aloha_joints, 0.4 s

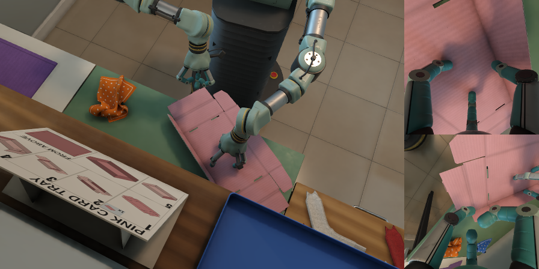R joints 103 36 -99 120 -129 90 -125, 496 -115 115, 36 10 -93, 93 7 37, 10, tips 0 0 147, 17 10 108, -16 10 108. L joints 85 7 -88 43 -117 82 -27, 705 50 25, 24 -19 -95, 74 -60 31, 83, tips 0 50 147, 43 -23 147, -44 -24 146. Torso joints 252. Base. Camera 1122 56 1191, -38 -8 -92, -28 96 3
[1.482, 0.126, -1.529, 0.745, -2.044, 1.437, -0.478, 0.58, 0.000, 0.050, 0.147, 0.043, -0.023, 0.147, -0.044, -0.024, 0.146, 1.792, 0.632, -1.728, 2.099, -2.258, 1.577, -2.188, 0.07, 0.000, 0.000, 0.147, 0.017, 0.010, 0.108, -0.016, 0.010, 0.108, 0.252, 0.000, 0.000, 0.000]

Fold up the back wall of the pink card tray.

[1.451, 0.123, -1.519, 0.730, -2.040, 1.405, -0.479, 0.62, 0.000, 0.050, 0.147, 0.045, -0.031, 0.149, -0.043, -0.029, 0.148, 1.769, 0.574, -1.719, 2.105, -2.306, 1.601, -2.060, 0.07, 0.000, 0.000, 0.147, 0.017, 0.010, 0.108, -0.017, 0.010, 0.108, 0.251, 0.000, 0.000, 0.000]
